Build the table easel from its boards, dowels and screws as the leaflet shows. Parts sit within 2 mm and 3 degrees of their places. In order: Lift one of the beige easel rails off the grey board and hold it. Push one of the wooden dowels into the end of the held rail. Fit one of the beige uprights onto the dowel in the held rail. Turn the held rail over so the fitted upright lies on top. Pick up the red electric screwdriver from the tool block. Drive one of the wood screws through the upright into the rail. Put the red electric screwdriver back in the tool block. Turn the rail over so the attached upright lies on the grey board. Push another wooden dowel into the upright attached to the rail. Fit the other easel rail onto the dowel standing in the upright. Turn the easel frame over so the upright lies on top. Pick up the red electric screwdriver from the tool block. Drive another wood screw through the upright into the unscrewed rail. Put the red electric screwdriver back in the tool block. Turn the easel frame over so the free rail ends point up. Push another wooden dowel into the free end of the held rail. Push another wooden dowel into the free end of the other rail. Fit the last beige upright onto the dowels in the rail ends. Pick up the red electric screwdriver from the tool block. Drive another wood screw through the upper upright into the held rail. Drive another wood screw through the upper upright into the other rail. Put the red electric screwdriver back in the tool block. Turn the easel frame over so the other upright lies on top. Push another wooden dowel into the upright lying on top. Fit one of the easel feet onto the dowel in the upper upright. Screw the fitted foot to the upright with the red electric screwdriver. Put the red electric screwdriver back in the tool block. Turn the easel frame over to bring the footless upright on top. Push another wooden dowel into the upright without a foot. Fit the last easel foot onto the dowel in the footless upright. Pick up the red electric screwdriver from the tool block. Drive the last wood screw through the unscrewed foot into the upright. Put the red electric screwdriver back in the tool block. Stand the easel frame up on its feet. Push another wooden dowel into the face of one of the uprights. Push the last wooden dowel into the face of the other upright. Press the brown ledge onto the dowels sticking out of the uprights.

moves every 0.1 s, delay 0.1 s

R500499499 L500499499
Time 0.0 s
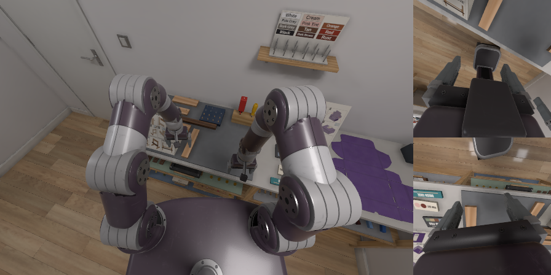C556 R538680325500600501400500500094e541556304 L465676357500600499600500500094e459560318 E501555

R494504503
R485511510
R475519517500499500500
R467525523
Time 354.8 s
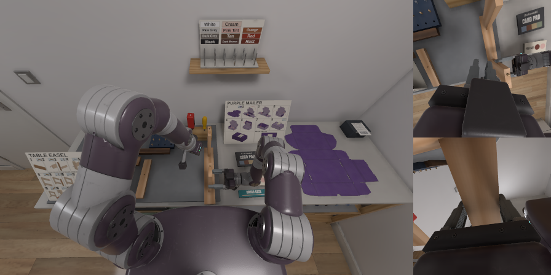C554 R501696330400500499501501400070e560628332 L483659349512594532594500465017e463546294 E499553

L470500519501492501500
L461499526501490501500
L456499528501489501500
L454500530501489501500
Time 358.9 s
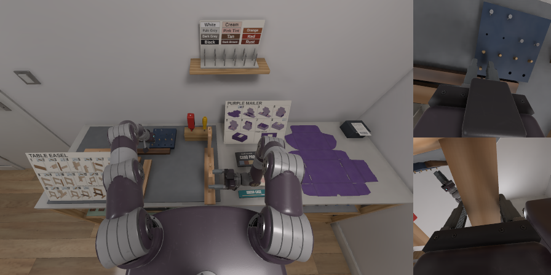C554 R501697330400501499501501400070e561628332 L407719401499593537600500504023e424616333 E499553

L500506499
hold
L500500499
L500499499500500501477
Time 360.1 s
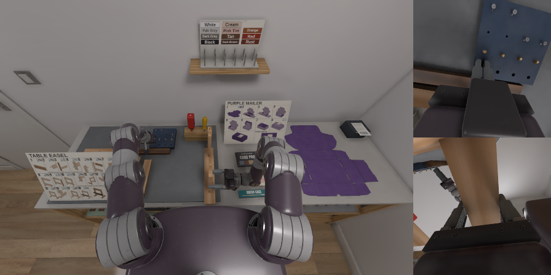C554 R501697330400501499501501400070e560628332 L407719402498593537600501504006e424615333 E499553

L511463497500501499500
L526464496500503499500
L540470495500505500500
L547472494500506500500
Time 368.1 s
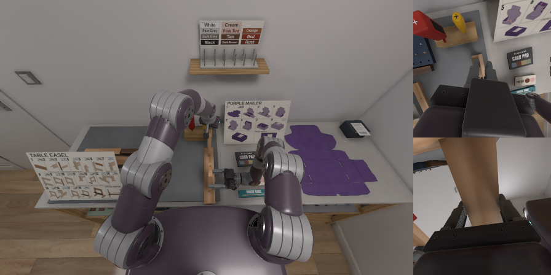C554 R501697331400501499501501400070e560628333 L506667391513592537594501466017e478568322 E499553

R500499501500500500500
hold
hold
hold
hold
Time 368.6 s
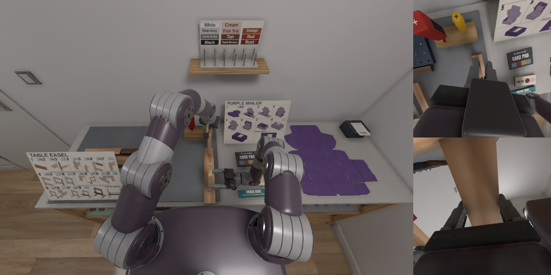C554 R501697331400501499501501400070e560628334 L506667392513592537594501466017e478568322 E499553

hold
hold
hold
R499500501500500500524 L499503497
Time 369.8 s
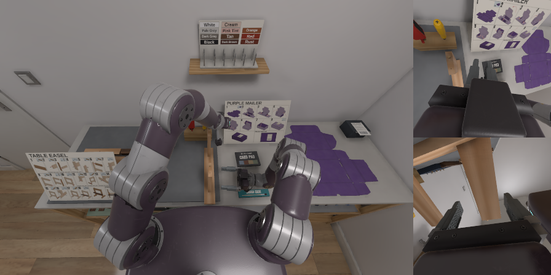C554 R520693332401502514486487402091e580622326 L522649379535572560594474477017e478552304 E499553

R513485509480520500500 L460486483503493478500
R514485508480520500500 L454490487498495476500
R515485508480520500496 L456492489494497475500
R516485508480520500500 L459493488491498474500
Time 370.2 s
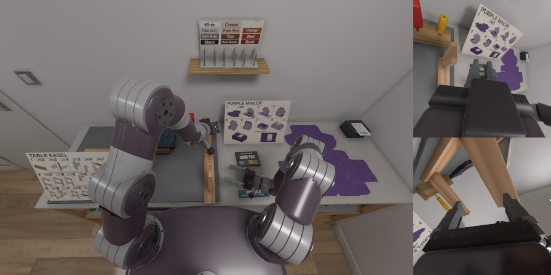C554 R527687337410512542457459419086e587611322 L507642372550555567581444486017e465548304 E499553

R516485508480520500500 L461494488490498474500
R515485507480520500500 L464493489489499475500
R513485506480520500496 L465493490488500475500
R511484507480521500500 L466492491487501474500
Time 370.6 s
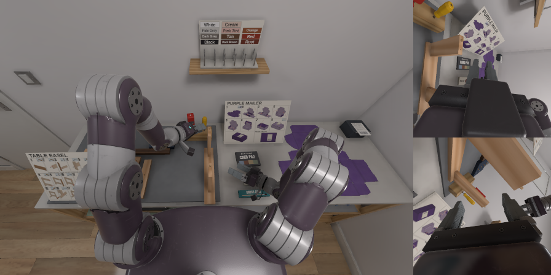C554 R534680340427529562436438453082e588596319 L491639367568542561553415499017e449550308 E499553

R508484508480520499500 L467491492487503475500
R508486513480520499500 L467490491487506476500
R508490519480520500496 L466489488487509477500
R505490523480521500500 L466490486487512479500
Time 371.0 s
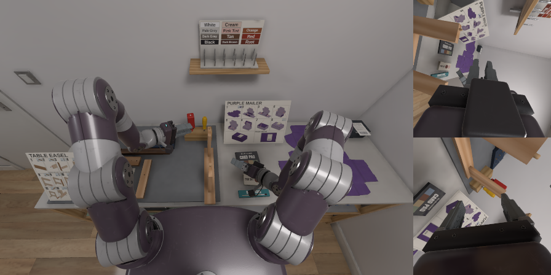C554 R539674346448550569428431496078e575576320 L477634363584523550518403515017e432556312 E499553

R500488522480521499500 L468491484487515483500
R493483515480520499500 L473494484488515488500
R488479506480521499496 L479497486491512492500
R485479494480521499500e454457464 L487499491495508496500
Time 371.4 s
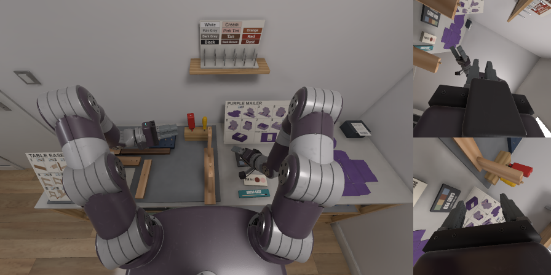C554 R538668354470571563433437540074e553555313 L465630356595509529500405531017e422562313 E499553

R484480484480520499500e464464460 L494500495498504499500
R487482480480521500500e474472461
R490486481482519500500e484482470
R494492488488512500500e492493481 L501500499500500500500e500501501
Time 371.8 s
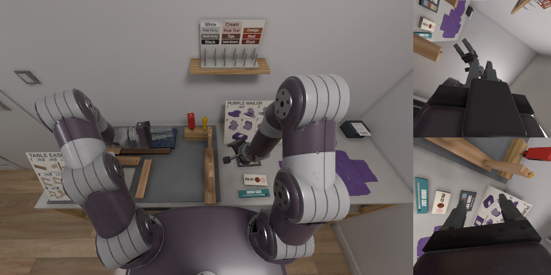C554 R531659348488588546452455575074e541542297 L463630355597507523499406534017e421563314 E499553

Re499500491 Le499500502
R501500500499500500496
R496497499494505500500e498503492 L501500499e500500502
R492492498487512500500e495502491 Le500500501
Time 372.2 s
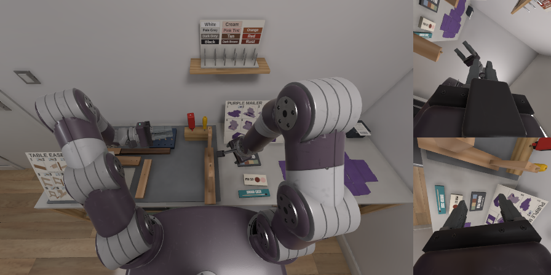C554 R530658345492592539458462582070e540543293 L463630355597507523499406534017e420563314 E499553

R490488498484516499500
R487486498482518499500
R487486498482518500500
R490488499485515500497
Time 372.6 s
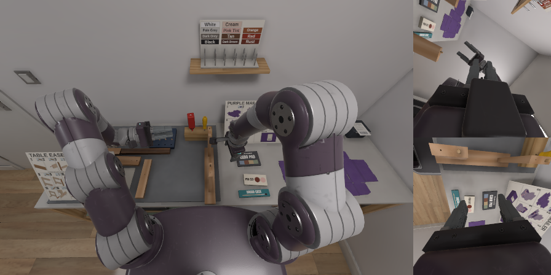C554 R524653345499599516481484597070e537543294 L463630355597507523499406534017e420563315 E499553

R493491499489511500500
R496495498493506500500
R499498498497502500500
hold
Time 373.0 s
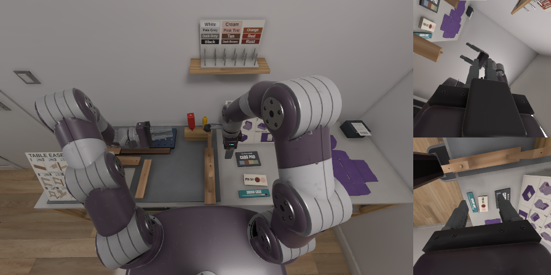C554 R521650345501600501495499600067e535544297 L463630355597507523499406534017e420563314 E499553

L501499499
hold
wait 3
R502499498 L502499499
R503500498 L503499499
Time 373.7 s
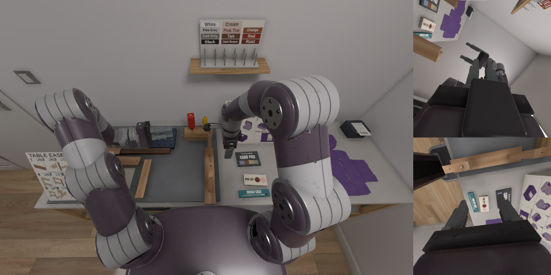C554 R521650345501600501495499600067e535543297 L463630355597507523499406534017e420563314 E499553

R502500499
hold
hold
hold
B500502500
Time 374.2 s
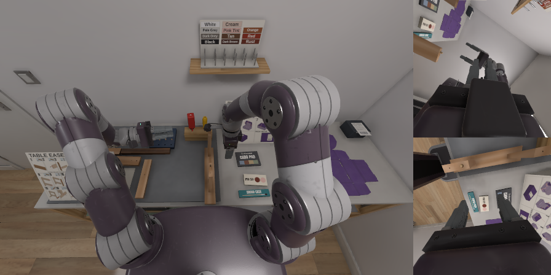C554 R522650345501600501495499600067e536544297 L463630355597507523499406534017e421563314 E499553

B500508500
B500515500
B500521500
B500527499
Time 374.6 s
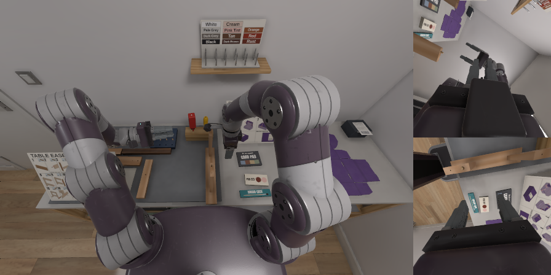C554 R521650345500600501495499600067e533544297 L463630355597508523499406534017e418563314 E499553

B500533499
B500538499
B500544500
B500548500
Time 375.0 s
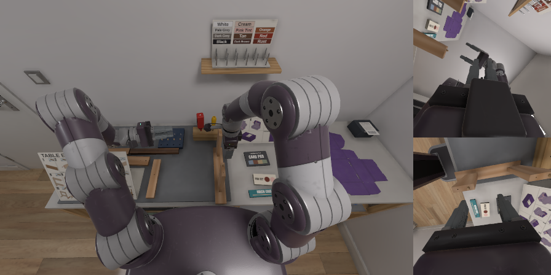C554 R521650345501600501495499600067e532544297 L463630355597508523499406534017e417563314 E499553

B501553499
B501557499
B500560499
B500563499
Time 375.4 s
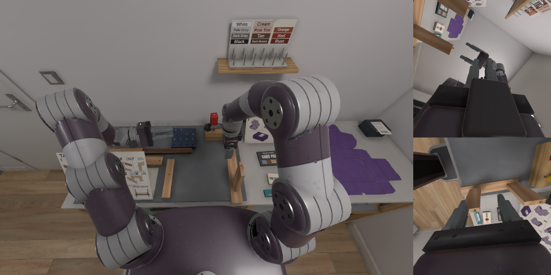C554 R521650345501600501495499600067e532544297 L463630355597508523499406534017e417563314 E499553

B500565499
L500499498 B500567499
B500568499
B500568499
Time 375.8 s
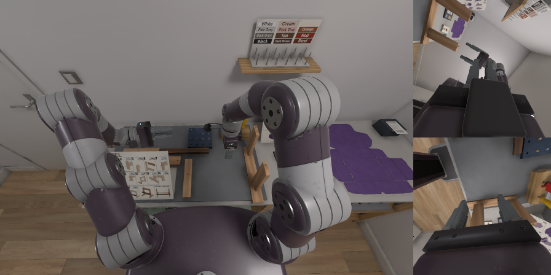C554 R522650345501600501495499600067e532544297 L463630355597507523499406534017e417563314 E499553

B501569499
B501567499
B500565499
B500564499
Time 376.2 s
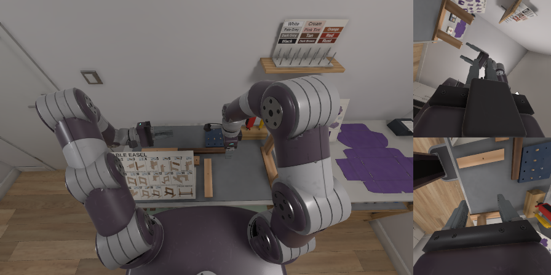C554 R522650345501600501495499600067e533544297 L463630355597507523499406534017e418563314 E499553

B500562499
B500559499
B500555499
B500550499
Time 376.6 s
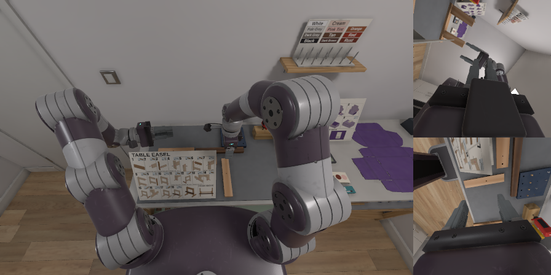C554 R522650345501600501495499600067e534544297 L463630355597507523499406534017e419563315 E499553

B500546500
B501541500
B501536499
B500531499
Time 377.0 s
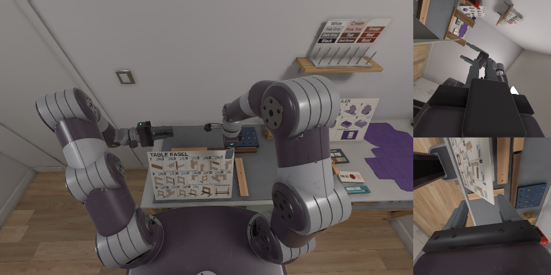C554 R522650345501600501495499600067e534544297 L464630355597507523499406534017e420563315 E499553

B500524500
B500517500
B500512500
hold
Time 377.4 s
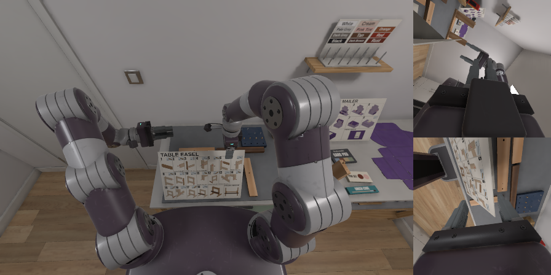C554 R522650345501600501495499600067e536543297 L464630355597507523499406534017e422563315 E499553

hold
hold
hold
hold
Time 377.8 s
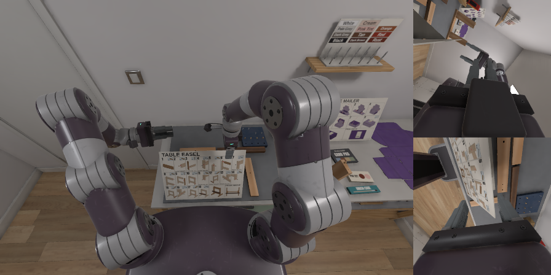C554 R522650345501600501495499600067e535544297 L463630355597508523499406534017e420563314 E499553

hold
hold
hold
hold
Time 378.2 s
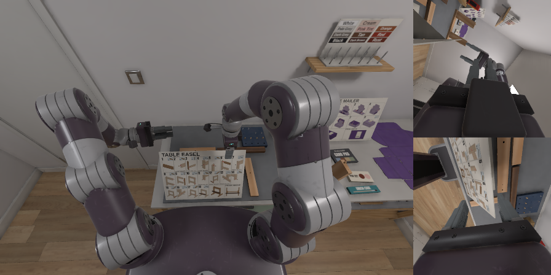C554 R522650345501600501495499600067e536544297 L463630355597507523499406534017e421563315 E499553

R498499511
R494500524
R491503536
R489507541
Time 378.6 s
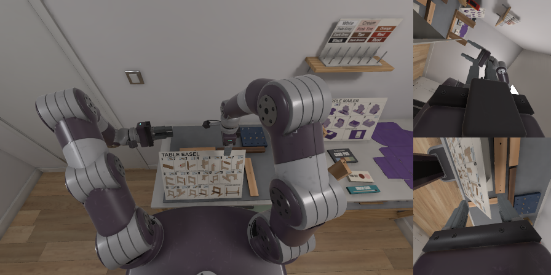C554 R519650352501600500495500600067e533548304 L463630355597507523499406534017e421563315 E499553

R490519537
R493532529
R496541517501500501500
R498546509
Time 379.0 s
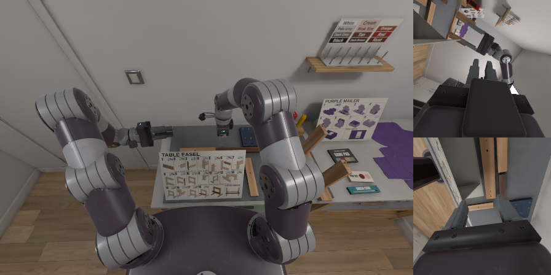C554 R515661367501600500495500600067e530560317 L463630355597507523499406534017e421563314 E499553

R499547505
R500548504
R500548504
R499548504
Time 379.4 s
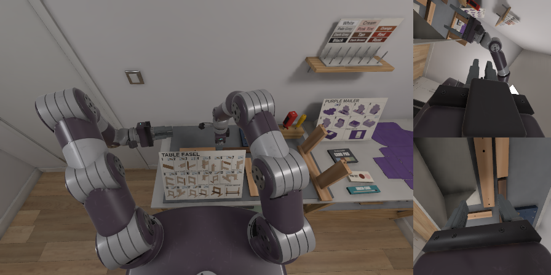C554 R515682370501600500495500600067e527575326 L463630355597507523499406534017e421563314 E499553

R499548503
R499547503
R500538502500500501500
R500529501
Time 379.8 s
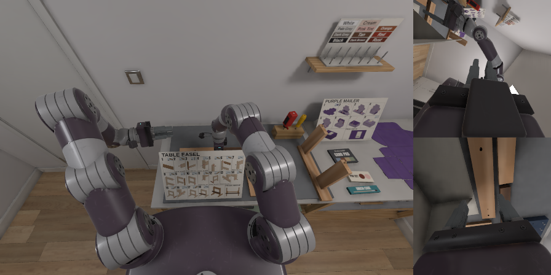C554 R514703372501600499495501600067e526591332 L463630355597507523499406534017e421563314 E499553

R500517501
R500508500
hold
hold
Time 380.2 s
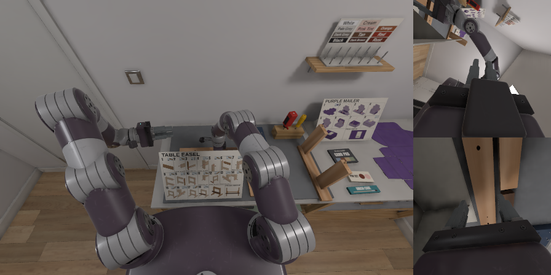C554 R514709373500600499495501600067e525596333 L463630355597507523499406534017e421563314 E499553

hold
hold
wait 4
R500507500501501500503
R499515501501503500500
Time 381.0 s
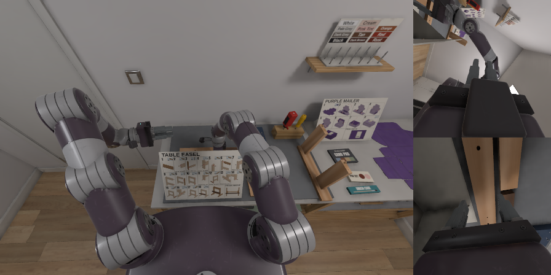C554 R514710373500600500495500600068e525597334 L463630355597507523499406534017e421563314 E499553

R499520501
R499521501501502501500
R500518500501502501500
R501514499500501500500
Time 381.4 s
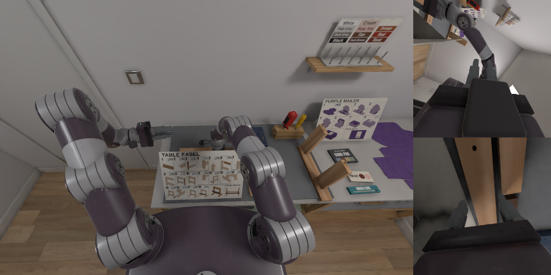C554 R513719374499600501499499600070e525605335 L463630355597507523499406534017e421563314 E499553

R501513499
R500513499
R500510500
R501507499
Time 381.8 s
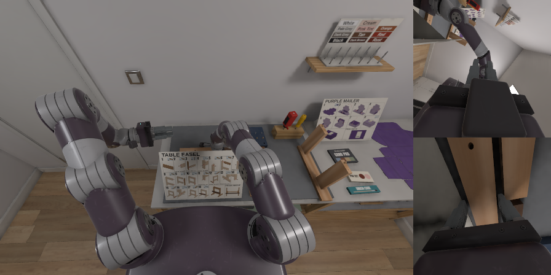C554 R513725374500600500500500600070e524611335 L463630355597507523499406534017e421563314 E499553

R501504499
hold
hold
R501499500500500500460
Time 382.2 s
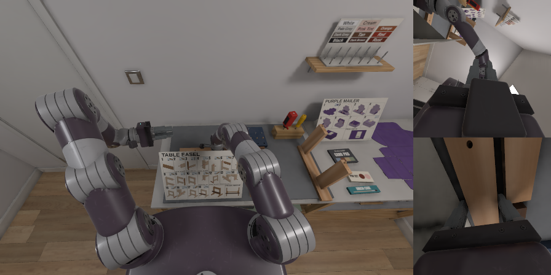C554 R513727374500600500500500600070e524613335 L463630355597507523499406534017e421563314 E499553

R501499499500500500460
R501499499501500500460
R501499499501500500490
R501499499500500500490
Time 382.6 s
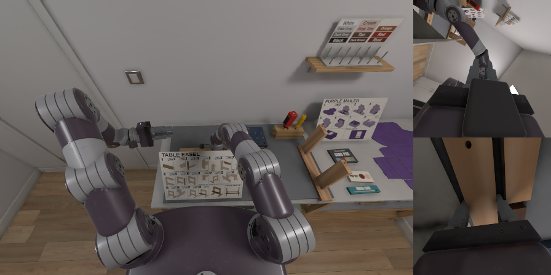C554 R513727374500600501500499600060e524612335 L463630355597507523499406534017e421563314 E499553

R501499499500500500490
hold
hold
hold
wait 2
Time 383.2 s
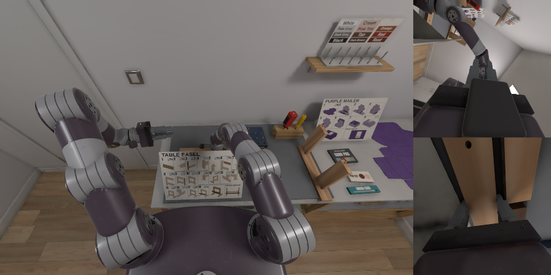C554 R513727374500600501500499600060e524613335 L463630355597507523499406534017e421563314 E499553

R500499500
hold
hold
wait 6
R501489499 L508499490507502500500
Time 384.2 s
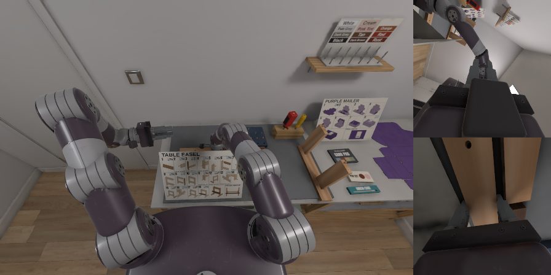C554 R513727374500600501500499600060e524613335 L463630355597507523499406534017e421563314 E499553

R501478500 L517499479515505500500
R501466500502499501500 L524501470521507500500
R501458500504497501500 L527504466526508501500
R501452502508493502500 L528509465527509501500
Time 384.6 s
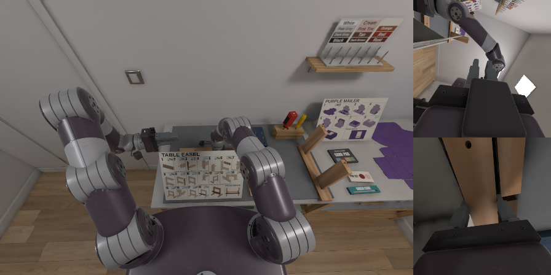C554 R513714374499600504497496600060e525599333 L472631343599502516502400504017e423563315 E499553

R501447504513490503500 L527514466527509500500
R501446505516490503500 L522514471523508500500
R501446506517489503500 L516512479517506501500
R500446506518489502500 L509507487510504501500
